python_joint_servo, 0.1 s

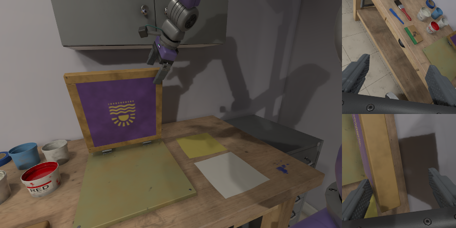R joints 67 8 -25 103 68 21 25, 94 -742 1220, 28 -62 -73, 1 -76 65, 94. L joints -20 -2 -9 139 55 21 102, 375 32 1280, 43 -64 -63, -65 -71 28, 94. Torso joints 402. Camera 250 -127 1264, -31 -89 -33, -94 35 -4
right.servo_j([1.165, 0.147, -0.445, 1.795, 1.186, 0.370, 0.442])
right.gripper.move(0.094)
left.servo_j([-0.349, -0.041, -0.160, 2.420, 0.961, 0.369, 1.785])
left.gripper.move(0.094)
torso.move(0.402)

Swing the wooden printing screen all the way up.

right.servo_j([1.145, 0.313, -0.508, 1.557, 1.056, 0.423, 0.655])
left.servo_j([-0.350, -0.039, -0.159, 2.420, 0.959, 0.368, 1.788])
